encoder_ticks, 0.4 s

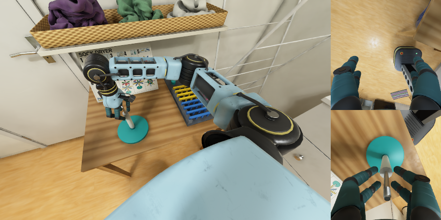R joints 80 27 -77 98 -96 100 120, 453 -63 158, -2 1 -100, -64 77 2, 32, tips 19 -24 131, 19 24 131, -19 19 130, -19 -19 130. L joints 22 103 -10 123 -73 94 -60, 354 379 236, 0 0 -100, 0 -100 0, 112, tips 19 66 131, 19 -66 131, -19 -66 131, -19 66 131. Torso joints 630. Base. Head -38 54. Camera 111 -43 570, 46 -36 -81, -62 -79 0
2961,2357,1175,3164,955,3185,3414,32,19,-24,131,19,24,131,-19,19,130,-19,-19,130,2297,3220,1933,3445,1215,3112,1362,112,19,66,131,19,-66,131,-19,-66,131,-19,66,131,630,0,0,2048,1616,2663

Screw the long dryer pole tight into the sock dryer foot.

2977,2353,1154,3201,966,3183,2802,30,18,-24,131,19,23,131,-19,23,131,-19,-23,131,2296,3220,1933,3444,1215,3112,1362,112,19,66,131,19,-66,131,-19,-66,131,-19,66,131,629,0,0,2048,1617,2663
